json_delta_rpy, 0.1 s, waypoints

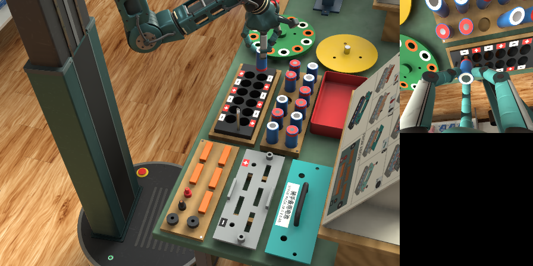R 394 179 133, 0 0 -100, -73 -69 0, 26, tips 0 -21 153, 17 10 151, -19 11 152. Base. Camera 563 -1014 1114, -21 64 -74, 97 22 -8

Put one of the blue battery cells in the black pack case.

{"arm": {"position": {"x": 0.0, "y": 0.1, "z": -23.1}, "rotation": {"roll": 0.1, "pitch": -0.1, "yaw": 0.1}, "grip": 0.08, "thumb": {"thumb_x": 0.0, "thumb_y": 16.9, "thumb_z": -8.0}, "index": {"index_x": -17.6, "index_y": -10.8, "index_z": -10.6}, "middle": {"middle_x": 19.9, "middle_y": -11.9, "middle_z": -10.9}}}
